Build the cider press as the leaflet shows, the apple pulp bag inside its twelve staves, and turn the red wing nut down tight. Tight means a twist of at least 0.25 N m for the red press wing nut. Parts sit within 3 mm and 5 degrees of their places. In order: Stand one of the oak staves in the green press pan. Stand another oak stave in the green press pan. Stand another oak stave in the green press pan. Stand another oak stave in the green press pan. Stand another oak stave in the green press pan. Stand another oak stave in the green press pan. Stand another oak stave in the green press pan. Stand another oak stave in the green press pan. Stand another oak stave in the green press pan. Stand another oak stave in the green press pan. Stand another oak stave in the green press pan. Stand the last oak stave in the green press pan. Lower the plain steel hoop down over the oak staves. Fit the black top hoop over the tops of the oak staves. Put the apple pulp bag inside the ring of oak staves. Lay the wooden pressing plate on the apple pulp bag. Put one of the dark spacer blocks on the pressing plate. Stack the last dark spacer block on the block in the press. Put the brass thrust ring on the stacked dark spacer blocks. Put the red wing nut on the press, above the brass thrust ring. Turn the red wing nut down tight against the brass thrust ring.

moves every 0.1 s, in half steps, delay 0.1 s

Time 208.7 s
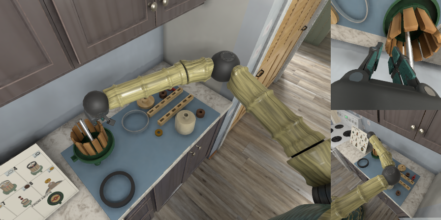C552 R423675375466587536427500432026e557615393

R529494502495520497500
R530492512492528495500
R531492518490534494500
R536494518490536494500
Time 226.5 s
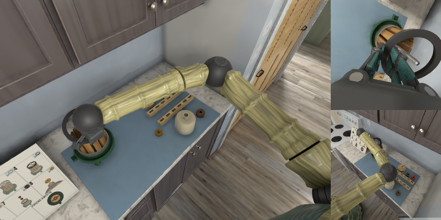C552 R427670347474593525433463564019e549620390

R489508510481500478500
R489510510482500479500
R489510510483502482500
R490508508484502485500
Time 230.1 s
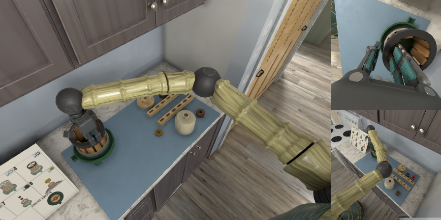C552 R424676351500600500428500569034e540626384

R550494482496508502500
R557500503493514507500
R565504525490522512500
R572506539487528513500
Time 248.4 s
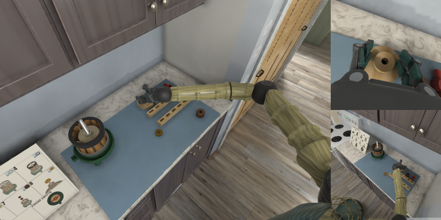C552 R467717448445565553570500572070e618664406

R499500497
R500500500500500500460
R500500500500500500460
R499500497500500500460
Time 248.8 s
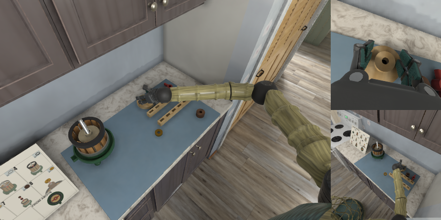C552 R467717447445565553570500572061e618664406

R499498497500500500460
R499498497500500500490
R498498499500500500490
R498498499500500500490
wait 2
R501498498
hold
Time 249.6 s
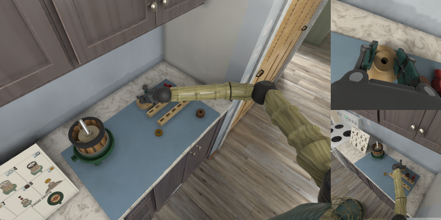C552 R467717447445565553570500572051e618664406

hold
hold
R498484499
R499466497
R499442497e504482505
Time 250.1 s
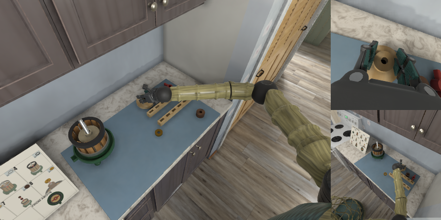C552 R467715447445565553570500572051e618663406

R497426493e501480506
R486426474e491476506
R474438455
R463442439
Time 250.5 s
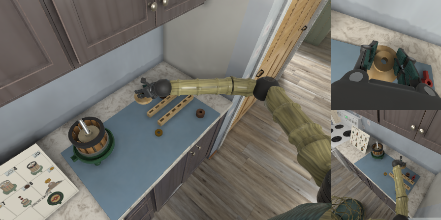C552 R466703445445565553569501572051e618659408

R457442430
R456438424e451486499
R457440426e452488498
R457440426e447484497
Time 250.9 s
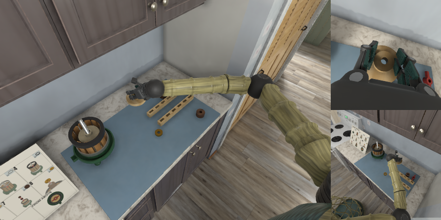C552 R457690431445565553570500572051e610655408

R456440427e446482496
R456440427e442484494
R456440427
R456442427
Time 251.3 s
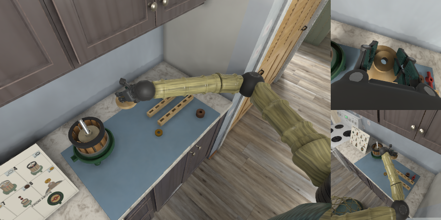C552 R447676413445565553570500572051e598652407

R456440427
R457440426
R457440426e432478483
R457440426
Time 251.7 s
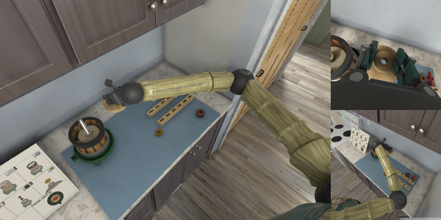C552 R438663397445565553570500572051e584646405

R456442427
R456442427
R454448426e430474472
R444466427502500501500e424482466
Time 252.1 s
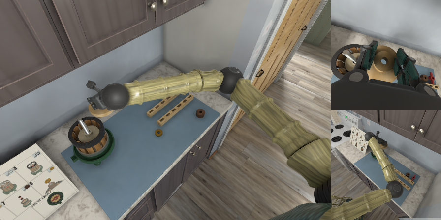C552 R428651381445565553569500572051e569639400

R438486430e425492462
R439498435
R450498445
R465498461
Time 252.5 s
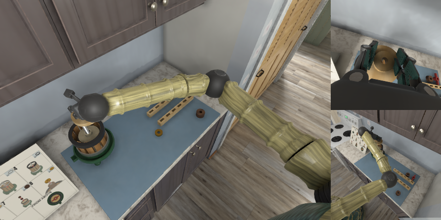C552 R415648367445565553570500572051e553637392

R479496477
R492498490
R498500496
R501500498
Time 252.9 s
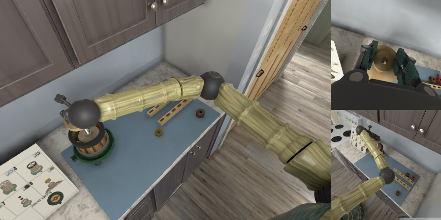C552 R411648362445564553570500572051e547636388

R501500498
hold
hold
R497500505
R494500510
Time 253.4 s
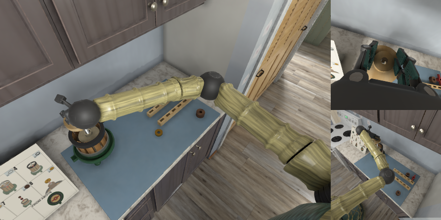C552 R411648362445564553569500572051e547636388

R494500510
R495500508
R497502505
R499506502
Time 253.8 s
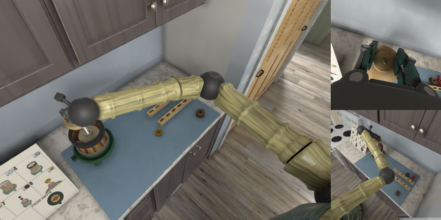C552 R410648365445564553569500572051e547636388

R501508498
R501510498
R501514498
R500518500
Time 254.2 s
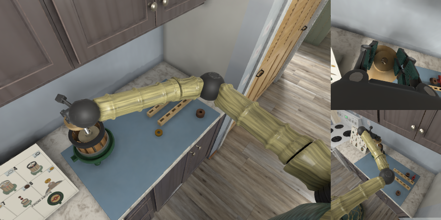C552 R410650365445564553569500572051e547637388

R498522499e503520499
R498528499
R501536498
R501540498
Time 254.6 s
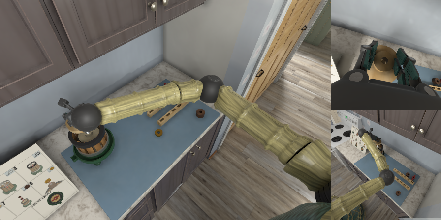C552 R410656365445564553569500572051e547640388

R501548498
R500554500
R500556500
R501556498
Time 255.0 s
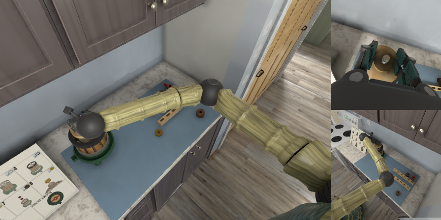C552 R410667365445564553570500572051e548645388

R501554498e504534498
R501546498
R501532498
R500518500
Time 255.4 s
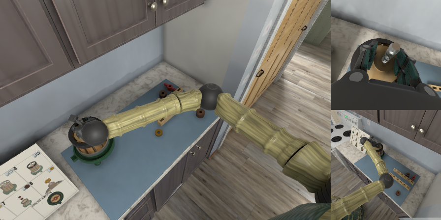C552 R410678365445564553570500572051e549652388

hold
hold
hold
R499500497500500500515
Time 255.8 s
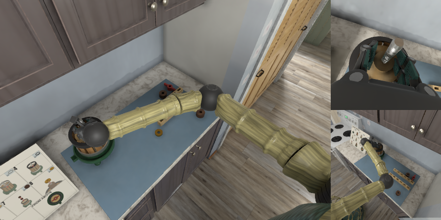C552 R410680365445564553569500572051e550653388

hold
hold
hold
R505494496
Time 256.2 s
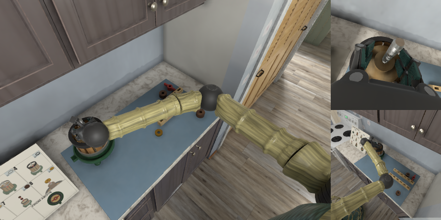C552 R410680365445564553569500572066e549653388

R516482486
R527466472
R539452461
R547454466500500500504
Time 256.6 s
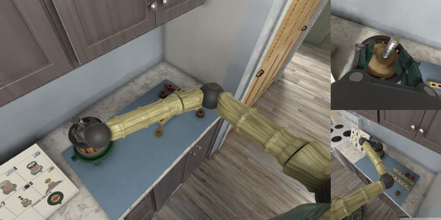C552 R414675360445564553569500572066e550651389

R551468480
R560490502e542502524
R576510527e566512535
R588524544e586516540
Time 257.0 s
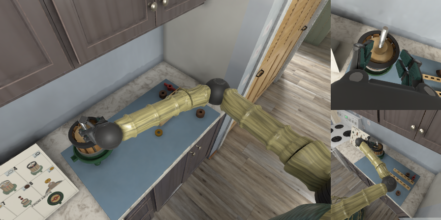C552 R426670358444564553569500572070e557649393

R594528550e597518540
R597528549e602518536
R595530548
R595530548
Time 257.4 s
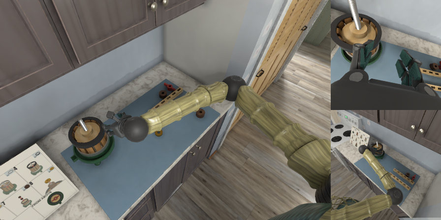C552 R447675368444564553569501572070e577652402

R595530551
R594528550e609506519
R595528548e610506513
R593528547e615504509
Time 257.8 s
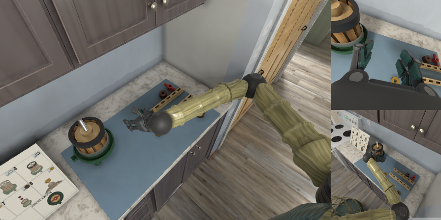C552 R467682379444564553569500572070e601654407

R594526550e620498505
R595528548e619494499
R595528548e616490493
R593528547499500497500e616488488
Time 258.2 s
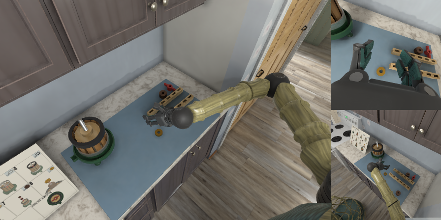C552 R488688390444564553569500572070e627654408

R593526547e617482484
R593528547e615480478
R593528547e614478473
R593526547e610472468
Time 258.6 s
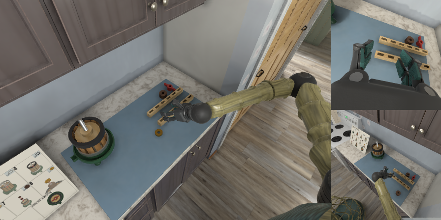C552 R508694401445565553569500572070e653650405

R593526547e611470464
R593526547e604470459
R593528547
R592526549
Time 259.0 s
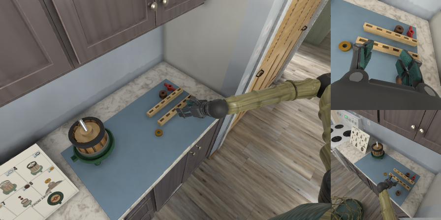C552 R526699410445564553569500572070e676644397

R590526548
R581530540
R562538530
R538536519
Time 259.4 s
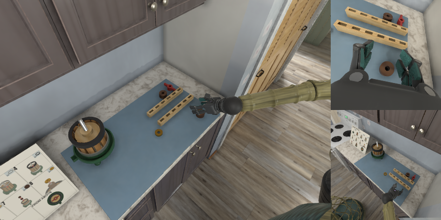C552 R546705420445564553569500572070e694636387

R516532508
R503520502
R498510499
hold
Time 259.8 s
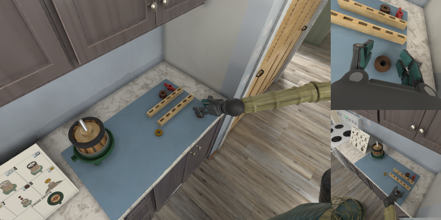C552 R551712423445564553569500572070e697636385

hold
hold
hold
R498510499
R500520500
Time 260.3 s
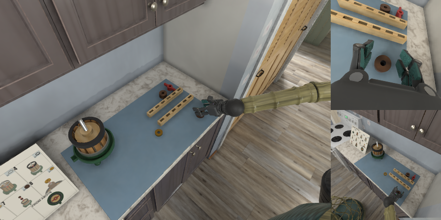C552 R551713423445564553569500572070e697636386

R502530501
R502534501
R500530500
R498522499
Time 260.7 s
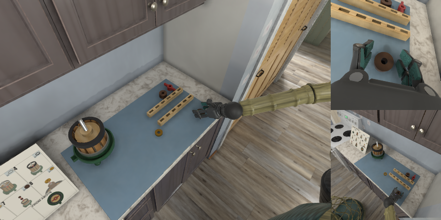C552 R551720424445565553569500572070e695637387

hold
hold
R501498498
R501498498500500500460
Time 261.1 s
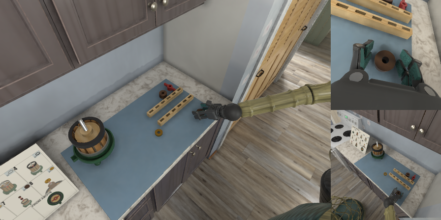C552 R551722424445565553569500572070e694638387

R498500499500500500460
R498500499500500500460
R498500499500500500460
R498500499500500500490
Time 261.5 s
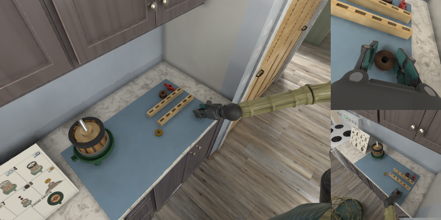C552 R551722424445565553569500572049e694638387

R498500499500500500490
R498500499500500500490
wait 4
R498484499
R497466498
R482454491
R464450482
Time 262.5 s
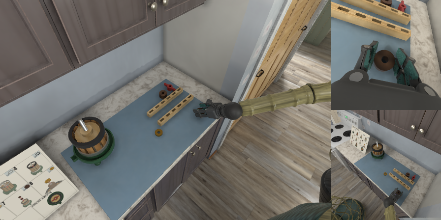C552 R551718424445565553569500572049e695637387

R439452473
R419456467e443530535
R412456463
R411458460
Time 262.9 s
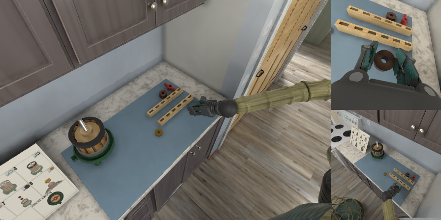C552 R539708418445565553569500572049e687640391

R410454462
R410456462
R410456462
R410456459e401522532
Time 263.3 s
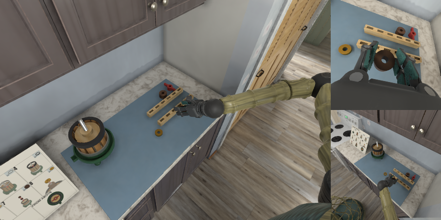C552 R522700411445565553569500572049e670646400

R410456459e399522528
R411456460e397516525
R410454462e395510521
R411456460
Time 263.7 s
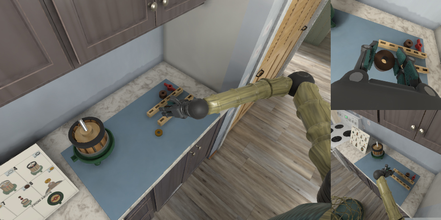C552 R503691403445565553569500572049e648650406

R410456459
R411456460
R411456460e394498504
R411456460502500501500e392498498
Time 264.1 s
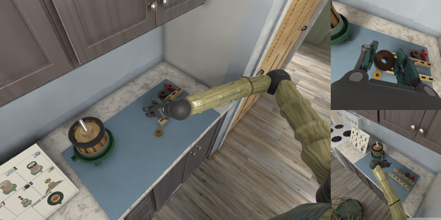C552 R481680393445565553569500572049e624649409

R410456462e394492495
R410454462e395486490
R411456460e395482486
R412456459e396480481
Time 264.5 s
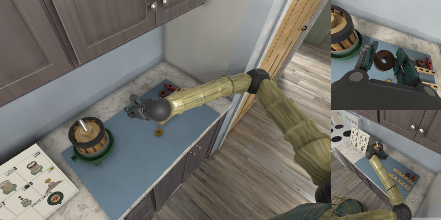C552 R461670385445565553569500572049e600648408

R411456460e401482477
R413454462e401478473
R413456462e408480470
R411458460
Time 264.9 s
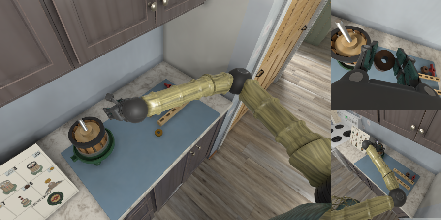C552 R442661377445565553569500572049e578643403

R410460459
R410468459
R418480465
R429494469
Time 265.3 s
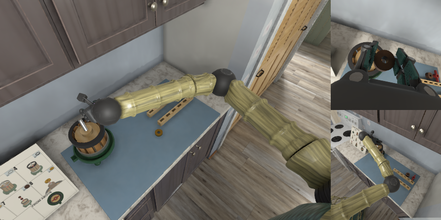C552 R423653368446565553570500572049e558638395

R450500478
R471500486
R489500495
hold
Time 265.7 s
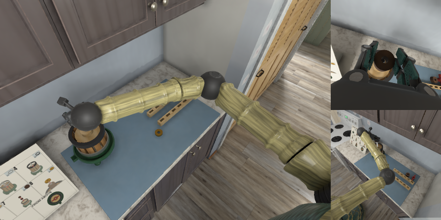C552 R411652363445565553570500572049e548636389

hold
R500500500
Re497506498
hold
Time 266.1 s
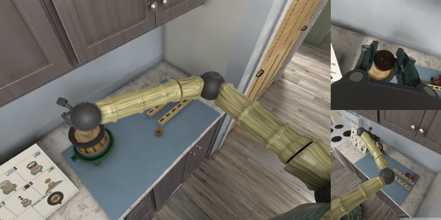C552 R411652363445564553569500572049e547636389

hold
hold
hold
hold
R500502500
